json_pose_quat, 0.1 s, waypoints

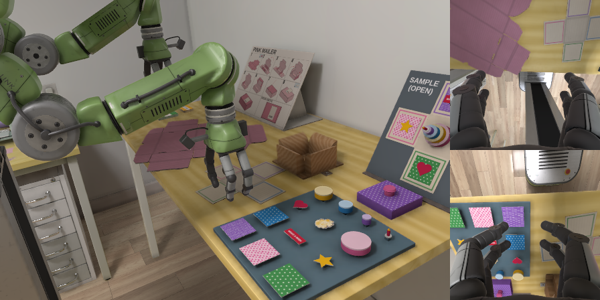R 352 -231 109, 1 -2 -100, 4 100 -2, 53, tips 18 -35 147, 18 35 147, -18 35 147, -18 -35 147. L 357 152 249, 0 0 -100, 0 -100 0, 126, tips 18 74 147, 18 -74 147, -18 -74 147, -18 74 147. Base. Camera 58 -827 476, 40 83 -39, 87 -48 -10
{"right": {"position": [0.352, -0.231, 0.109], "rotation": [0.005, 0.018, 1.000, -0.011], "gripper": 0.053, "thumb": [0.018, -0.035, 0.147], "index": [0.018, 0.035, 0.147], "middle": [-0.018, 0.035, 0.147], "ring": [-0.018, -0.035, 0.147]}, "left": {"position": [0.357, 0.152, 0.249], "rotation": [0.000, -1.000, 0.001, 0.000], "gripper": 0.126, "thumb": [0.018, 0.074, 0.147], "index": [0.018, -0.074, 0.147], "middle": [-0.018, -0.074, 0.147], "ring": [-0.018, 0.074, 0.147]}, "base": [0.000, 0.000, 0.000]}

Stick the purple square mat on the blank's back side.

{"right": {"position": [0.350, -0.227, 0.102], "rotation": [0.003, 0.018, 1.000, -0.005], "gripper": 0.054, "index": [0.018, 0.035, 0.146], "middle": [-0.018, 0.035, 0.146], "ring": [-0.018, -0.035, 0.146]}, "left": {"position": [0.356, 0.152, 0.249]}, "base": [0.000, 0.001, 0.000]}
